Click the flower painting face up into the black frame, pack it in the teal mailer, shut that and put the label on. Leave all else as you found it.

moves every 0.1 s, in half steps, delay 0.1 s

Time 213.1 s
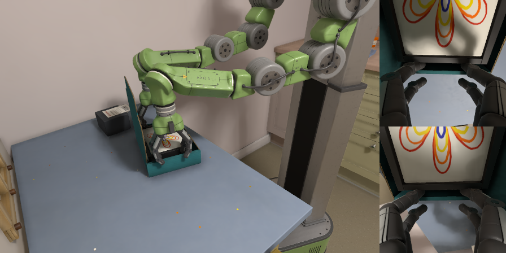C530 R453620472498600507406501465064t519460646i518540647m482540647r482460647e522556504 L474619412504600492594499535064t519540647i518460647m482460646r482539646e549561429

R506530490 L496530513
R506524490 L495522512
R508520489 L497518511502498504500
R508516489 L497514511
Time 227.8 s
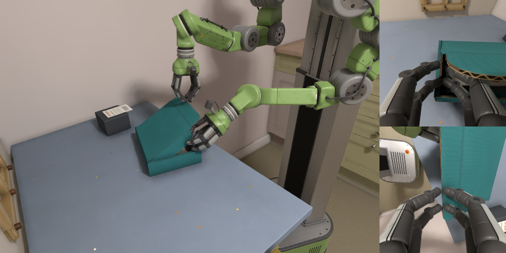C530 R487590463494600497406493465003t518490647i518510647m482510647r482490647e548550511 L490614422419550470465500594001t519505645i518488646m482493646r482507646e617576435

Lt500506500i500496499m500494499r500506499
Lt500513501i500488500m500486500r500512500
Lt500512501i500485501m500483501r500512501
R503500501 Lt500509501i500491501m500483501r500509501
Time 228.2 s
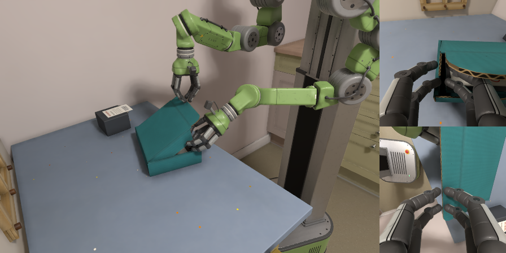C530 R486590463494600497406493466003t518490647i518510647m482510647r482490647e548550511 L489614422419550470465500594018t519515646i518481646m482487645r482515646e617576435

Li500499500m500487501
Li500504500m500499500
L504498503m500504501
L521496509
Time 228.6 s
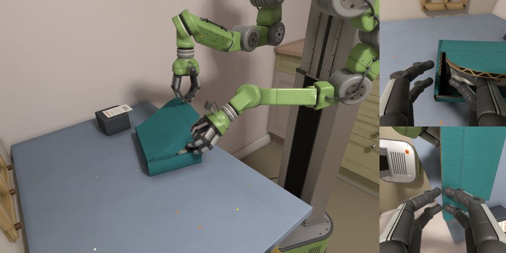C530 R487590463494600497406493466004t518490647i518510647m482510647r482490647e548550511 L490614422419550470465500594027t519521647i518477646m482475646r482521647e617576435

L540496515
L551494516m500502500
L551494512
L544494493500494500500
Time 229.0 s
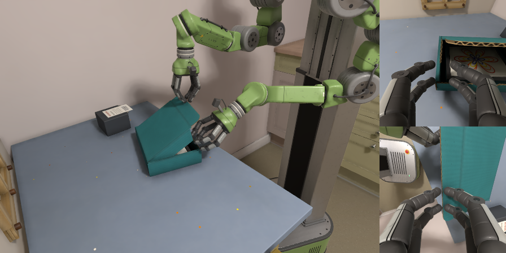C530 R487590463494600497406493465004t518490647i518510647m482510647r482490647e548550511 L497613424419550470465500594026t519521647i518479646m482479647r482521647e623574433

L533496469500490500500
L525494453498488501500
R501502502m500499500 L521494446498486501500
R507512505497500508500 L517494446500486500500
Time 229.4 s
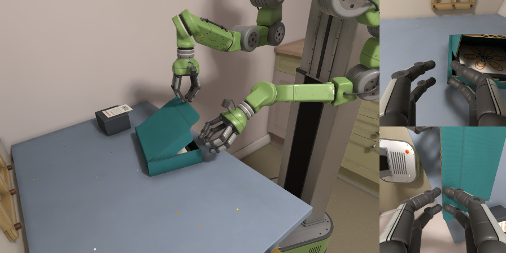C530 R487590463494600497406493465004t518490647i518510647m482510647r482490647e548550511 L504613418421550464459500591026t519521647i518479646m482479647r482521647e629572433

R514524509494500514500 L510492450502486499500
R519534510494500519500 L489490463503484496500
R520538512492500520500 L468488474503484494500t500502500i500498501m500498500r500502500
R519542510492500520500 L449480484504486491500
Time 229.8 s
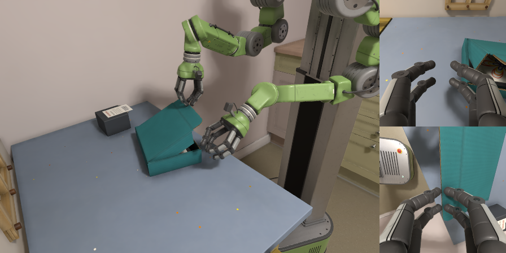C530 R489595464484598494408483466004t518490647i518510647m482509647r482490647e553556515 L504611408426552457449499586026t519521647i518479646m482479647r482521647e629571437

R515542508492500520500m500499499 L439474491509490486500i500499500
R514540506492500520500 L422462498513494482500
R514542506492500520500 L409450503517500477500
R513542504492500520500 L402448511519506476500
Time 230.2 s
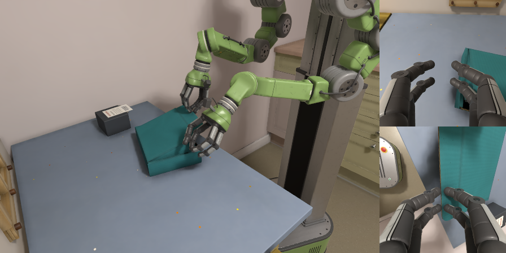C530 R492603465470595488411468467004t518490647i518510647m482509646r482490647e563565522 L490606406435562457444499583029t519523647i518478647m482477647r482523647e611574437

R512544505493500522500m500501500 L402458520519510476500
R512542505493502522500 L405476529516514478500
R509542504494500519500 L408492539514518479500
R508538503493500517500 L411510551513522482500
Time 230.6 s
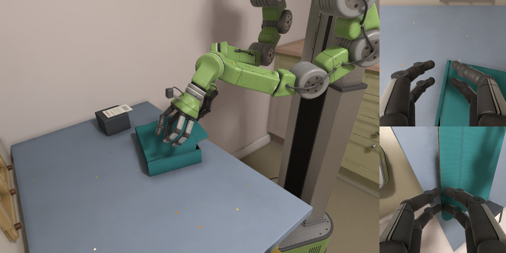C530 R493612466456588484417453470004t518490647i518510647m482510646r482490647e572571530 L470599410443577470450497587029t519523647i518478646m482477647r482523647e583569435

R508534503495500516500 L412522560511526483500
R505520502497500511500 L413528563510526486500
R503508501 L412530564510528486500
Ri500498500 L411530562510528486500
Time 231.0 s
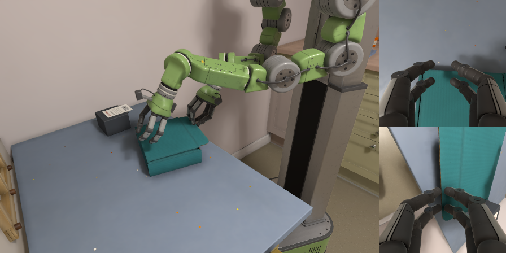C530 R494617466448583481422445471004t518490647i518510647m482510646r482490647e577575536 L451604422450585486466495594029t519523647i518477646m482477647r482523647e562562435

Ri500498499 L411530562510528486500
L415534562511526487500
L423538556510524488500
Ri500498499 L451546539507516492500
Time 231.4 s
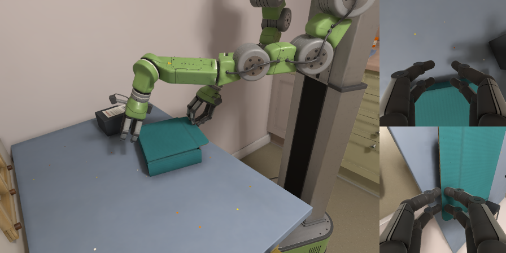C530 R494618466448583481422445471004t518490647i518510647m482510646r482490647e577575536 L433611435459591502483491598029t519523647i518477646m482477647r482523647e539552435

L476552524504508498500
Ri500498499 L497560511
Rr500500499 L504554503501502502500
L506536499
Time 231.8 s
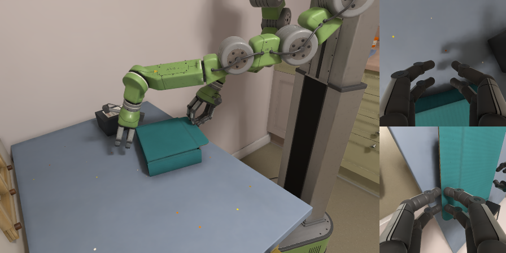C530 R494618467448584481422445471004t518490647i518510646m482510646r482490647e577575536 L427620440461592506488489599029t519523647i518477646m482477647r482523647e527546436

hold
Ri500499500
Rr500500501
Ri500499501
hold
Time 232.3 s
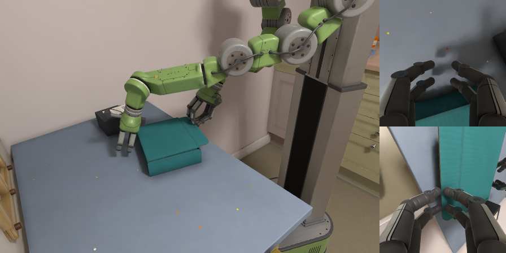C530 R494618467448584481422445471003t518490647i518509646m482510646r482490647e577575536 L427624440461592506489489599029t519523647i518477646m482477647r482523647e527548436

R502500499i500500501
L504498498
hold
R502500499i500501500
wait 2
R502500499i500501500 L510498502
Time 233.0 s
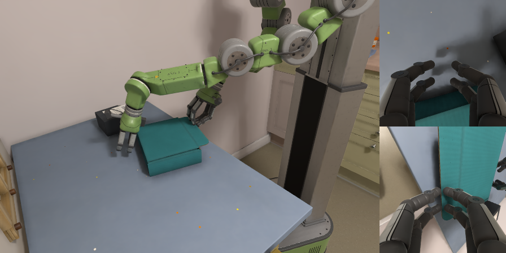C530 R494618466448584481422445471002t518490647i518509647m482510646r482490647e577575536 L428624439461592506489488599029t519523647i518477646m482477647r482523647e527548436

L518498504e519522501
R502506499497500508500 L523500506e524528503
R502514499493500517500e506506508 L521498505500498500500e522528502
R503522501491500523500e523512531 L514498502e510512502
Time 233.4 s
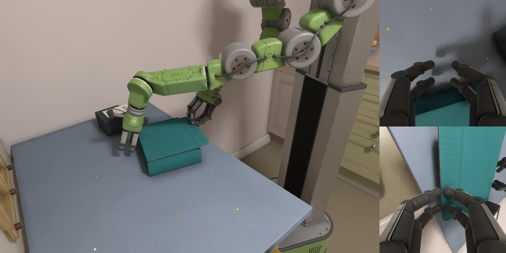C530 R494618466448583481422445471003t518490647i518509646m482510646r482490647e578575536 L430624440461592506489488599029t519523647i518477646m482477647r482523647e531552436

R502526499490498528500r500500499e515508519 Le503504501
R497528499491498530500
R497530499490500532500t501501499m500500501r500501499
R493530499488500533500
